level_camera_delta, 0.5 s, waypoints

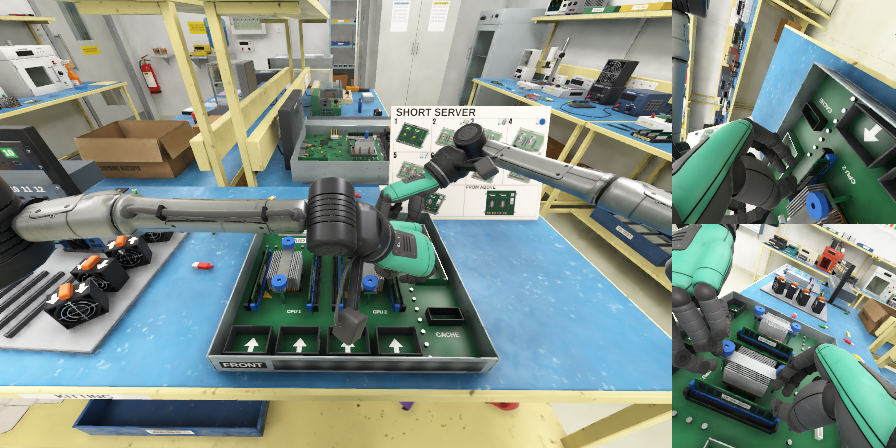R 112 335 390, -17 95 -26, -99 -16 5, 9, tips 15 35 124, 24 59 125, 6 59 126, -10 40 66, -21 39 60. L 102 328 284, 1 87 49, -100 0 2, 9, tips 15 -35 124, 24 -59 125, 6 -59 126, -10 -40 66, -21 -39 60. Base. Camera 430, 0 62 79, 100 0 0

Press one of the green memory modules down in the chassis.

R500525499500500500501t500501500i500499500m500500500r500500500l500500500 L512532499501500500501t499499500i499500500m500500500r500500499l501500500 B500500500
